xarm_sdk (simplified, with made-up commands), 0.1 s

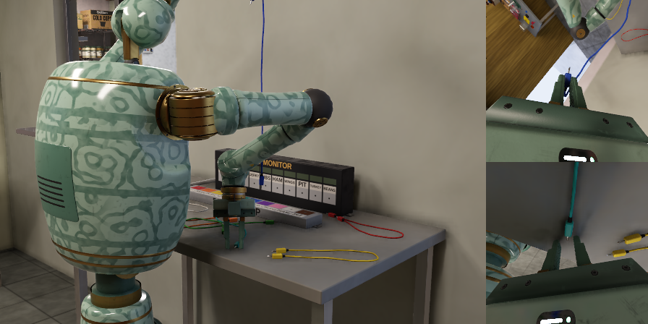R 281 -139 837, -17 -19 -97, 76 -65 -1, 25. L 360 -119 1493, 12 -81 -58, 80 43 -43, 11. Base. Camera -683 -1152 1311, 69 70 -18, 71 -70 0
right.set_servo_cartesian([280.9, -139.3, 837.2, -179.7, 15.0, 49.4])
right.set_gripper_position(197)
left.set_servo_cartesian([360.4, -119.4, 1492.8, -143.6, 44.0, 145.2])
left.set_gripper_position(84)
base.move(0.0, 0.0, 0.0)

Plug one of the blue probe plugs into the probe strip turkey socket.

right.set_servo_cartesian([280.7, -139.3, 837.3, -179.7, 15.0, 49.4])
left.set_servo_cartesian([360.4, -119.6, 1492.9, -143.6, 44.0, 145.2])
left.set_gripper_position(0)
